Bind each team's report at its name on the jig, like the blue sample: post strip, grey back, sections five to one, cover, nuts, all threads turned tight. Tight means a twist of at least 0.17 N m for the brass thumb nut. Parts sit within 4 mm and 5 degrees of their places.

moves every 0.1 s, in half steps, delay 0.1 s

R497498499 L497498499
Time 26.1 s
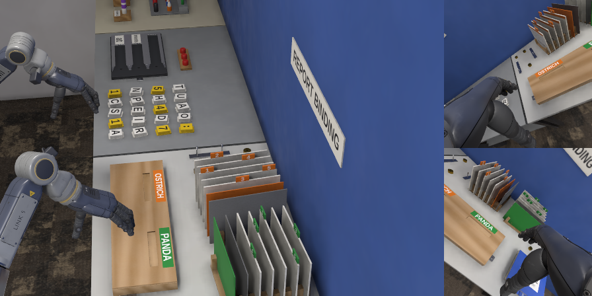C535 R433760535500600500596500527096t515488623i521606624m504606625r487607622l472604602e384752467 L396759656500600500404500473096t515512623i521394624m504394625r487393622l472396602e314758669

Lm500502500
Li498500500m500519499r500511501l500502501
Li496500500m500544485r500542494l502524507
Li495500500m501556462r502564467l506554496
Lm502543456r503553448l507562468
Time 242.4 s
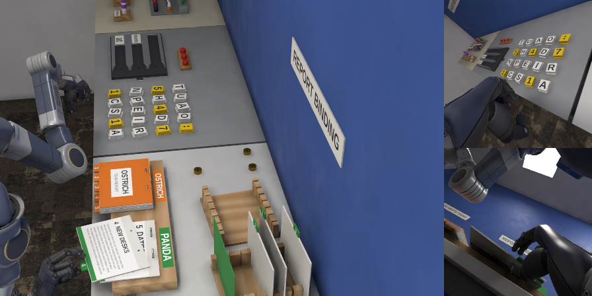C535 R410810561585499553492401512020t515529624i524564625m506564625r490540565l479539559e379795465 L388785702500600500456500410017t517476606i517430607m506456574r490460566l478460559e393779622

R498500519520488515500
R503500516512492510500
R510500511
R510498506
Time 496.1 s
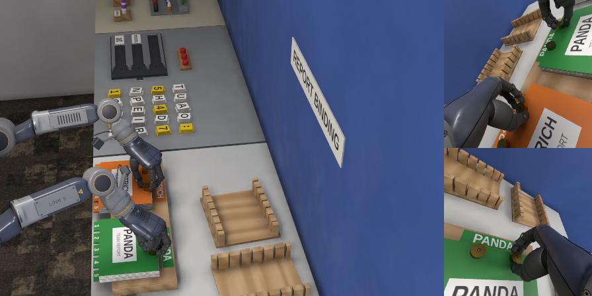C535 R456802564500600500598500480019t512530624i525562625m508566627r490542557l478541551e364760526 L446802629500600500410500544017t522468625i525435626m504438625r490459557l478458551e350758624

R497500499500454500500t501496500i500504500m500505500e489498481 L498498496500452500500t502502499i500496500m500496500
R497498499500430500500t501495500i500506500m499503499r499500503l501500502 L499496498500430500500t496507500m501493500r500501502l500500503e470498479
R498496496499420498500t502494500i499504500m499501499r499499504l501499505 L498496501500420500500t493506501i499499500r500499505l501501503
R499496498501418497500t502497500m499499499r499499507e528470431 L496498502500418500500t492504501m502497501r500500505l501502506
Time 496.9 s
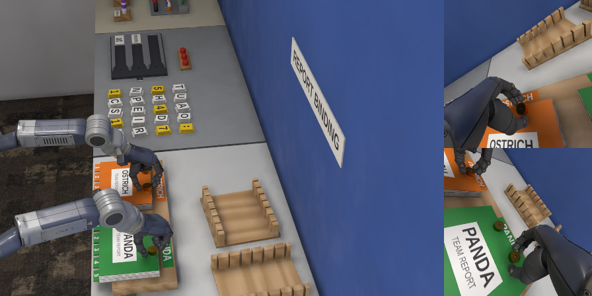C535 R456802563501600499572500569030t515524624i524569625m507569625r490540564l478539556e370752508 L446801628501600500413500452029t516475625i524432626m506431625r490459563l478461557e344754612

Rl500500502 Lr500500502
hold
Lr500501501
Rl501500501
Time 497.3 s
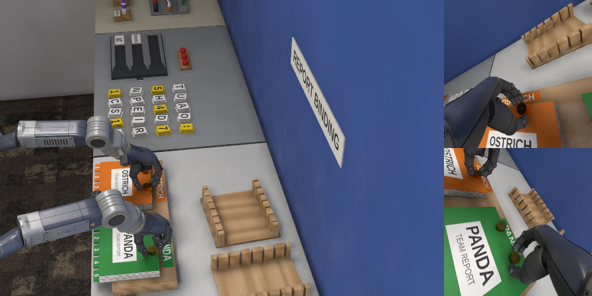C535 R456801564500600500570500572030t515525624i524569625m506569625r490540566l478539558e372750506 L446801629501600500414501449028t516475625i524432626m506432625r490459566l478461559e344753610

Rl501500501 L497500499
L496502502
hold
hold
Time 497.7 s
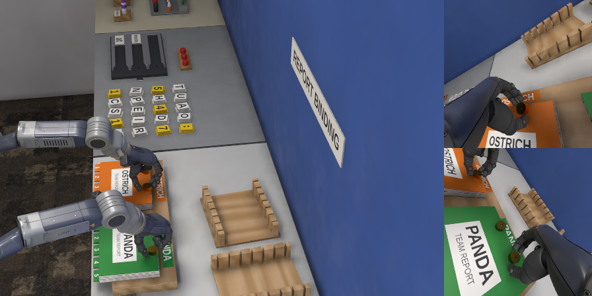C535 R456802564500600500570500571030t515525624i524569625m506569625r490540566l479539559e372750506 L446802628500600500414501449028t516475625i524432626m506432625r490460566l478461559e344753610

hold
R498502501t500508500i500492500m500492500 L498500501t499495500i500506500m500504500
R498504501t501504500i500499500m500498500 L498502501498502501500
R496502502500502500500t502518495i499492498m499491497r500500498l500500498 Lt499495500i499506500m500505500
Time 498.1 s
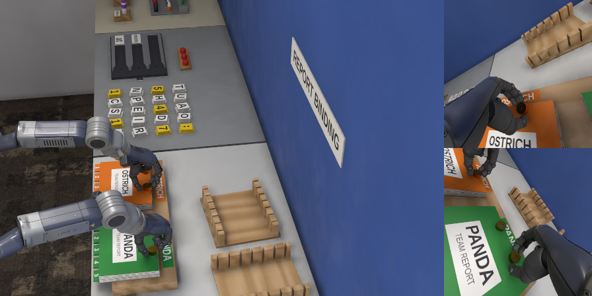C535 R456802564500600500570500571023t515528624i524565625m506566625r490540566l479539559e372750506 L446802628500600500414500449024t515473625i524434626m506433625r490460566l478461559e344753610

Rt500499500i499500500m500495500r500500501l500500501 L496500502500502500500t500495500i499501500m500505500
R499500503500504500500t500499500m500500501r500500501l500500501 L496500502500504500500t500500499m500505500
R499498503500510500500t502515495i499492498m500493497r500500499l501500500 L498500501500512500500t500498499i500504499m501500500
R496500502500536500500t504534486i498484494m499486492r500500497l501500497 L498500501500542500500t501483494i499513496m500507496r500500499l501500499
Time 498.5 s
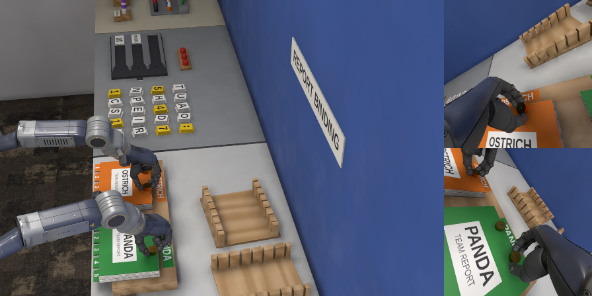C535 R456802564500600500572500569021t515528624i523565625m506564626r490540566l479539560e371751507 L446802628500600500412500452020t515471625i524434626m506438626r490460566l478461559e344754611

R496500502500564500500t506542479i498480492m499481490 L499498498500576500500t503468487i497519493m499513493r500500497l501500497
R496498502500578500500r500500497 L499496498498592501500t504464484i496521492m499516492
R498498501499582498500t509540479i497481492m499480490r500500497l501500498 L499496498497596499500t503462481i496523491m499517492r500500497e526512541
R500498500499582498500m499479490l501500498 L497498495497598499500t501459478i497527489m500517491r500500497l501500498
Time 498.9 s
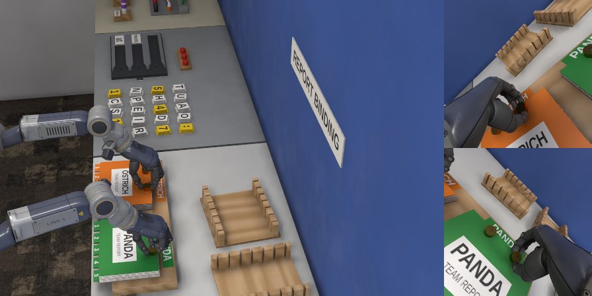C535 R456802564500600501596500530014t509533623i524561624m506564624r490540563l479539557e363757517 L446802629499600500400499505015t521467624i522435626m505440624r490460563l479461557e344758621

R499498498500576500500t515540479i497483493r500500497l500500498 L496498491499592498500t496460478l501499498
R498498496500548500500t519540479i497485494m499478489l500500498 L495496489499558498500t493462479i498530487m501513492r500500497l500500498
L494496487497524499500t491465482i500528489m501511494r500500497l500500498
R496496495500504500500t524537481i497490496r500501497l500501498 L493496486t488469485i501525491m501507496l500500498
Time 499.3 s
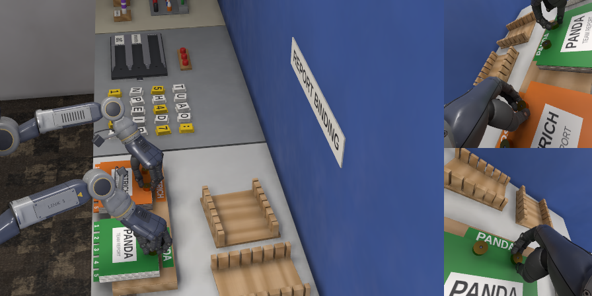C535 R456802565500600500599500487012t502534622i524557623m506565625r490540560l479539554e362760526 L447802630500600500415500553011t526465623i519433626m505444623r490460560l479460554e352758625

Rt525536482i498490496m502477488l500501498 Lt485476489i502521493m501503497r500499497l500499498
Rm504477488 Lt483478490i501520494m500502498l500499498
Rt518527490i498493497m503482491 Lt492484494i500515496m500501499
Rt505510498i498496499m499494498r500500501 L493498486t504495499i499506499r500501501l500500501
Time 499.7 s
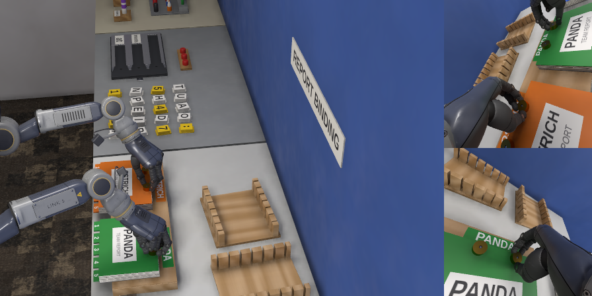C535 R456802565500600500599500487014t505533622i524559624m505565626r490541557l479540552e362760526 L447802630501600500416501554008t510462622i523432627m506445622r490459557l479460552e352758625

Rt497499499i499499499m496501500l500500501 L494498487t513505502i499499500m500499501
R497498495t498498499i499500499m498503500 Lt512505502i499498500m500497501
Rt499497499i500502499m498504500 Lt511505501i499496500m500495501l500501500
Rt500496500i500503500m498505500 L494498487t509504500i499496500m500494501
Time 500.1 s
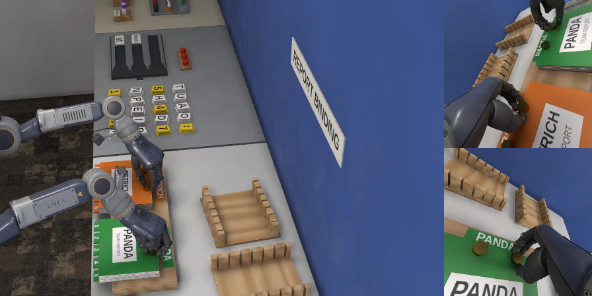C535 R456802565500600500599500486017t502531622i524560624m502567626r490541558l478540553e362760526 L447802630500600500416501555015t518468624i522431627m505444623r491460558l478460553e353758625

R497496495t506490502i500510501m501506500r500500502l501499502 L495496489t502510500i500493499m501485502r500500502l500500502
R498492496t509492502i500512501m503502499l500499504 L497490488t497510500i502497499m501482502r500500505l500500503
R496484497t510494502i499510501r500499506l500499503 L497482488t494507501i502501499m502482502r500499505
R497474499t507498502i500503501m503499500 L496474497t494502500m501494500
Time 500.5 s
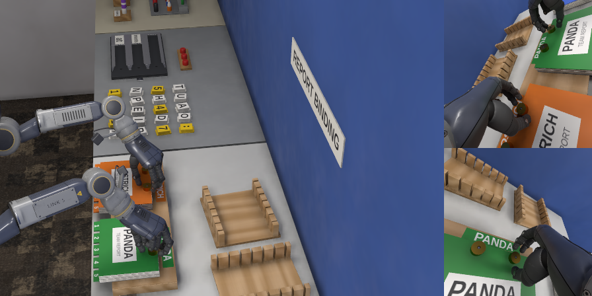C535 R456801564500600500599500486034t509523623i524571625m503572626r490541560l478539555e363760526 L446801628500600499417500555035t521477624i522425626m506429625r491461562l478460555e353758625

R498466501t504500501r500500504l501500502e518494487 L499466503m500501500r500500502l500500502
R497456504t503501500m502500500r500500502e523492484 L499456503t497500500m500504500r500500502e514492484
R496448500i500499500r500500502 L496448502500498500500e514490484
R488438490499494503500t501500500l500500502 L487438500501488502500r499500502l501501503e502494486
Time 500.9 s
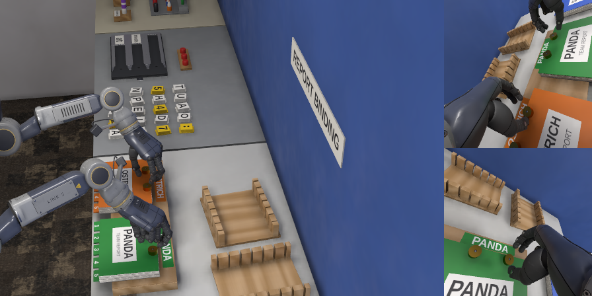C535 R456793564500600500599500486034t514522624i524572626m506572626r490540565l479539558e365759524 L446792628500600499417500555035t516478624i523428626m507427625r491460565l478460557e355757623

R477432480498488505500 L473432500501476502500
R457426466498484505500 L450428502498466501500l501500502
R436424455499484503500 L427428506498462501500
R425428456500486500500 L418430509501464502500
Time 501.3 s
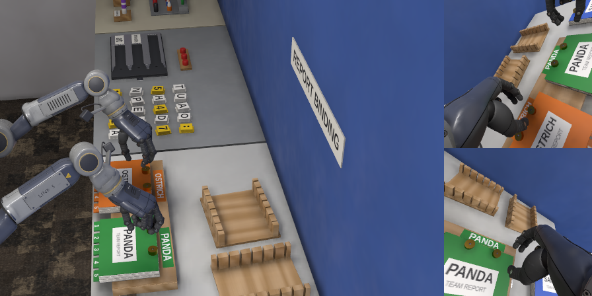C535 R450778558497600499600503495035t515522624i524572625m506572625r490540566l479539559e365759521 L439778629500600499407500537036t515478624i523428626m507428625r490460566l479461560e350758622

R427434464501488497500e445512524 L418436511503468501500
R440450473501490497500e454510529 L436450509500474500500e465508524
R455468482501494497500e465508533 L454466507500482500500e478504515
R477486489 L477484502
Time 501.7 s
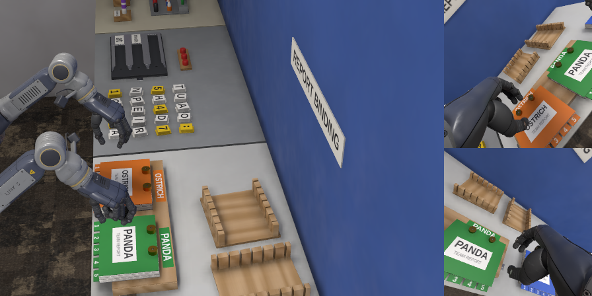C535 R435765551500600500600500503035t515522624i524572625m506572625r490540566l479539559e353761527 L423765630501600499401501516036t515478624i523428626m507428625r490460566l479461560e339761629

hold
R497500499
hold
L496498500500500500500
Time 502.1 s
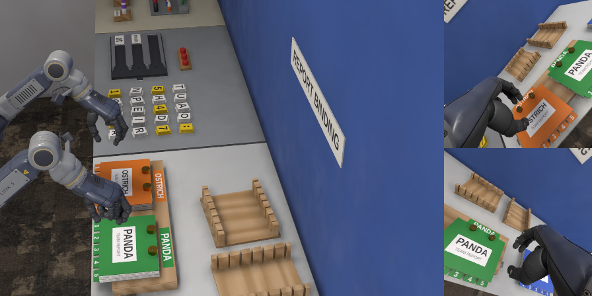C535 R434764550500600500600500503035t515522624i524572625m506572625r490540566l479539559e351762530 L422764630500600500401500514036t515478624i523428626m507428625r490460566l479461560e338761630

hold
hold
hold
hold
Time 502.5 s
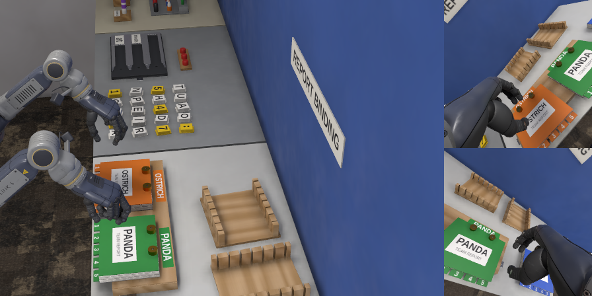C535 R434764550500600500600500503035t515522624i524572625m506572625r490540566l479539559e351762530 L422764630500600500401500514036t515478624i523428626m507428625r490460566l479461560e338761630

L498500501
hold
hold
hold
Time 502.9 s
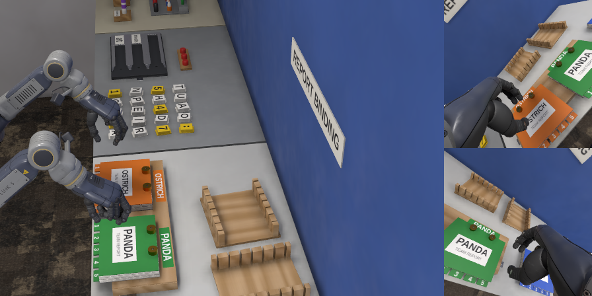C535 R434764550500600500600500503035t515522624i524572625m506572625r490540566l479539559e351762530 L422764630500600500401500514036t515478624i523428626m507428625r490460566l479461560e338761630

hold
hold
hold
hold
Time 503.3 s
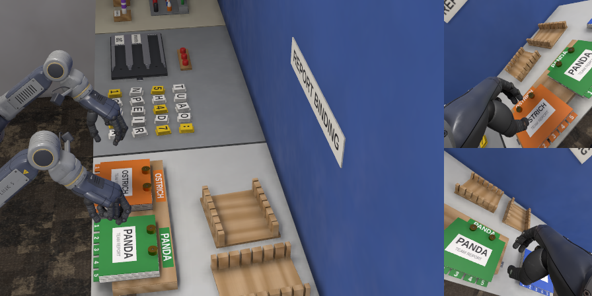C535 R434764550500600500600500503035t515522624i524572625m506572625r490540566l479539559e351762530 L422764630500600500401500514036t515478624i523428626m507428625r490460566l479461560e338761630

done
